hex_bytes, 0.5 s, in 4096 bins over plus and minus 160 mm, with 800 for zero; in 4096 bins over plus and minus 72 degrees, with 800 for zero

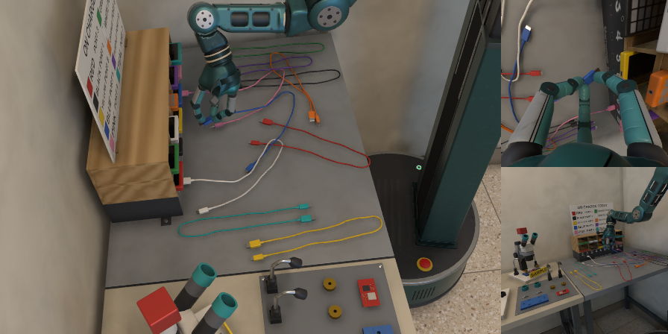R -149 953 923, -25 96 -6, -78 -17 60, 12, tips 0 -11 153, 22 13 156, -5 3 151. Base. Camera 1058, -5 78 62, 100 6 0

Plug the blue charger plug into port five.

A959D03C46C3929960FFF800800800800800800800800800800800800
